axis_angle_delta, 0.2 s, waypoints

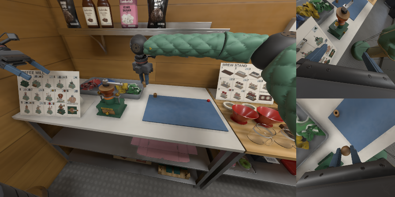R 687 168 219, 16 -8 -98, -42 -91 0, 28. L 470 635 311, 19 -67 -72, -89 -42 16, 110. Camera 145 26 488, 80 18 -58, 22 -98 0

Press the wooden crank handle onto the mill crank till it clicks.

right position: -4.9 7.1 4.9; rotation: -0.01 0.00 1.00 17.1; gripper: 1.7
left position: 0.0 0.0 0.0; rotation: 0.57 0.46 0.68 0.9
